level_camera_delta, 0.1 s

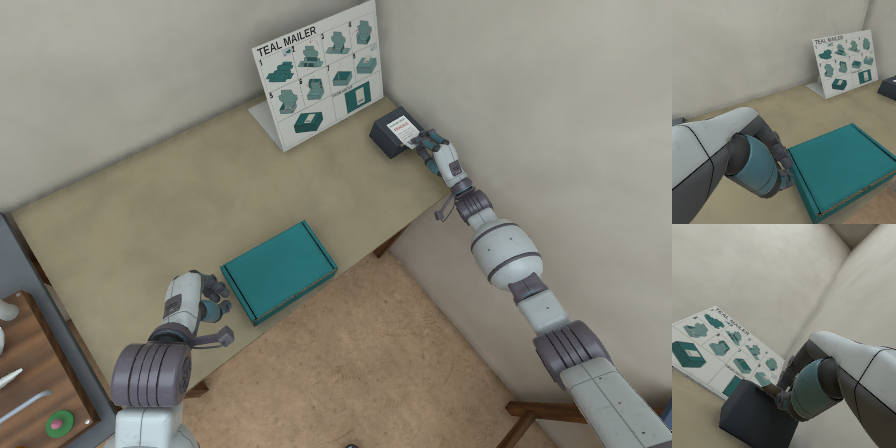R 394 864 675, -46 43 78, -28 -90 33, 0, tips 21 51 152, 29 67 154, 6 66 154. L -108 779 167, 40 90 17, 48 -5 -88, 3, tips 22 -46 154, 30 -70 155, 6 -70 154. Base. Camera 950, 15 90 41, 99 -16 0

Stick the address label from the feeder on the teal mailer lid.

R504476494500500500501t502514495i499490497m500493496 L501498499500500500499t500499499i500500500m500499500 B500500500
